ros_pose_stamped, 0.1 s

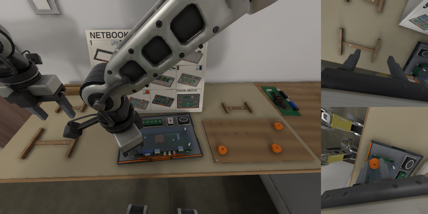R 274 102 918, 0 0 -100, 78 62 0, 24. L 338 326 964, 0 0 -100, 15 -99 0, 70. Base. Head 4 47. Camera 119 5 1254, 68 4 -73, 7 -100 0
right_pose: {position: {x: 0.2737, y: 0.1020, z: 0.9183}, orientation: {x: -0.436, y: -0.900, z: -0.001, w: 0.001}}
right_gripper: {position: 0.0242}
left_pose: {position: {x: 0.3385, y: 0.3258, z: 0.9639}, orientation: {x: -0.997, y: -0.074, z: 0.000, w: 0.001}}
left_gripper: {position: 0.0701}
base: {forward: 0.0000, left: 0.0000, turn_left: 0.000}
head: {pan: 0.066, tilt: 0.821}

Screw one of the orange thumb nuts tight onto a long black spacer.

right_pose: {position: {x: 0.2737, y: 0.1020, z: 0.9194}, orientation: {x: -0.440, y: -0.898, z: -0.001, w: 0.001}}
right_gripper: {position: 0.0000}
left_pose: {position: {x: 0.3384, y: 0.3257, z: 0.9640}, orientation: {x: -0.997, y: -0.074, z: 0.000, w: 0.001}}
